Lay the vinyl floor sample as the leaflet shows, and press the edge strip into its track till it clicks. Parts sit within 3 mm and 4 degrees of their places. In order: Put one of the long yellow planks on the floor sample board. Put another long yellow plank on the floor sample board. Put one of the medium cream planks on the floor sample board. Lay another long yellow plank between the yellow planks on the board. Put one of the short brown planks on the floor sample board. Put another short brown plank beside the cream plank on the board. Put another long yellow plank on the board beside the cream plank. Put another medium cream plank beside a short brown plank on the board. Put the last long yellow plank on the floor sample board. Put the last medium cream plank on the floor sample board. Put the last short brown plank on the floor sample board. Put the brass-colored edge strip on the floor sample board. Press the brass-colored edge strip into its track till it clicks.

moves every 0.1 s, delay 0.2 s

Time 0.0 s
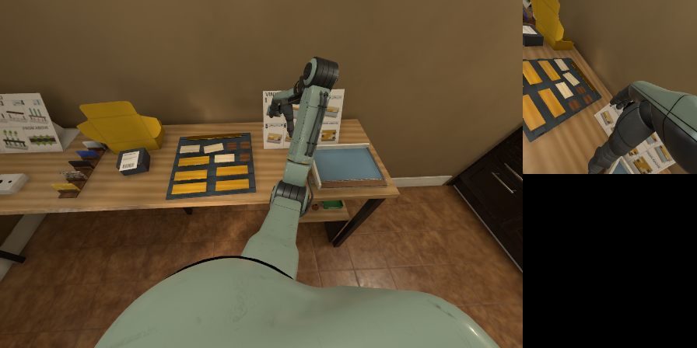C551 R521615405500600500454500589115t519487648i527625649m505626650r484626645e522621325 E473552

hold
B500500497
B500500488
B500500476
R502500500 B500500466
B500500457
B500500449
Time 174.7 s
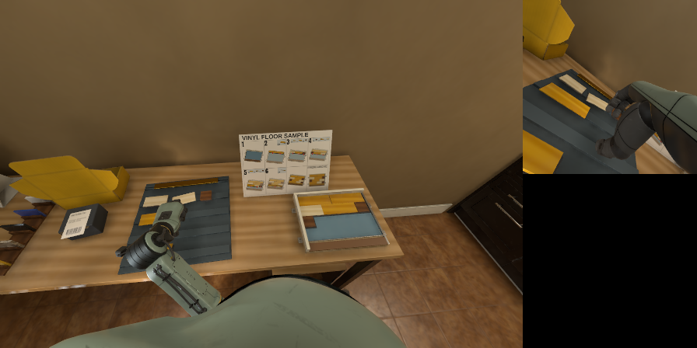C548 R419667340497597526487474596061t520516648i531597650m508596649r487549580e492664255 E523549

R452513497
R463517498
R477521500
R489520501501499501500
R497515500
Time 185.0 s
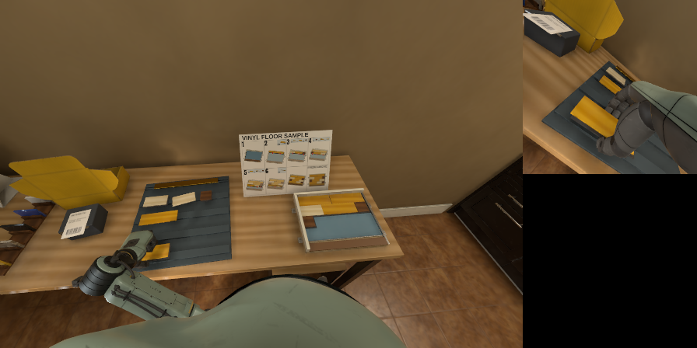C548 R396682317499600505483495598052t519520649i531591650m508591650r487551568e479661256 E523549

R550490511
R553495511499500499500
R553497511
R552498511499500499500
R552499511
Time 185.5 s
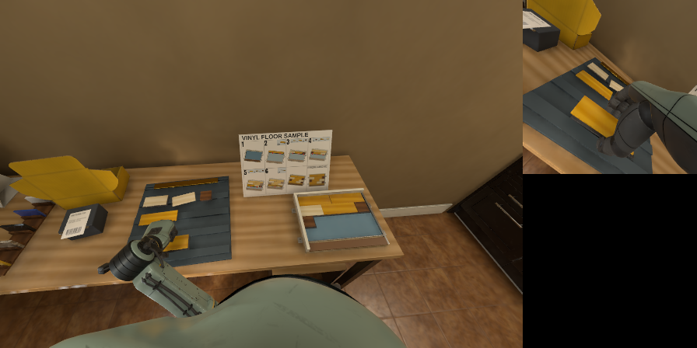C548 R419673322499600503482496598052t519520649i531591650m508591650r487551567e491664254 E523549

R553498511499501499500
R553498511
R552498511500501499500
R552498510501502499500
R551497509
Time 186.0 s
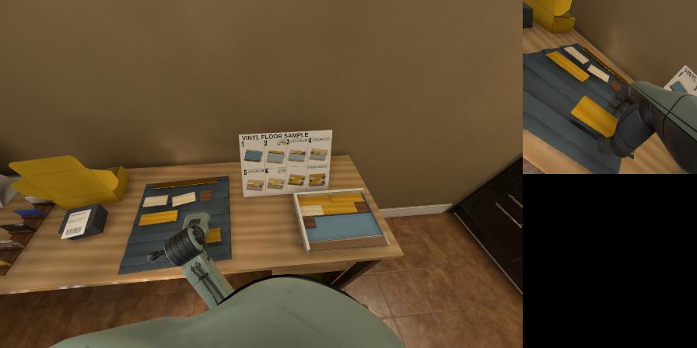C548 R448672329499600501482498598052t519520649i531591650m508591650r487551567e505665247 E523549

R549498509501502499500
R547498509
R546498509500502499500
R545498508500502499500
R545498508501502499500
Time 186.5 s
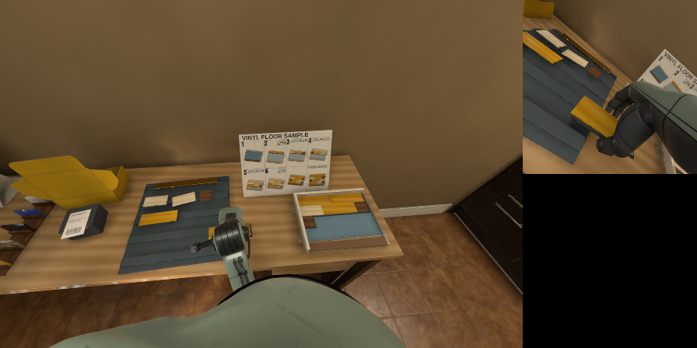C548 R476671334499600502485498599052t519520649i531591650m508591650r487551567e510665239 E523549

R546497508501502499500
R546497508
R546498508500502499500
R548498509
R550497509501501499500
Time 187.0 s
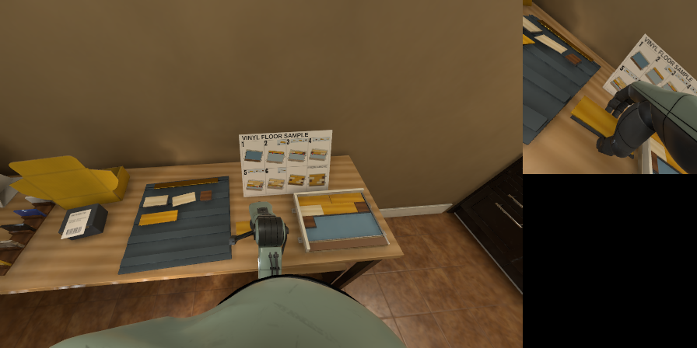C548 R501669339499600503487497599052t519520649i531591650m508591650r487551567e507665239 E523549

R551497509
R552497509500501499500
R553496509500502499500
R553496509
R553497509
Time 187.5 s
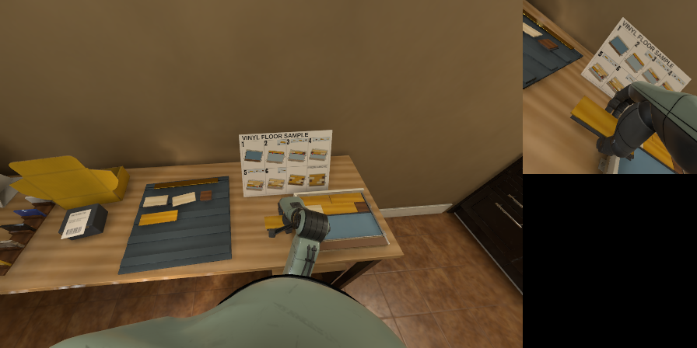C548 R528668344499600504489496599052t519520649i531591650m508591650r487551567e510665250 E523549

R553497508
R553497508
R553498508501501500500
R552503508
R550509508
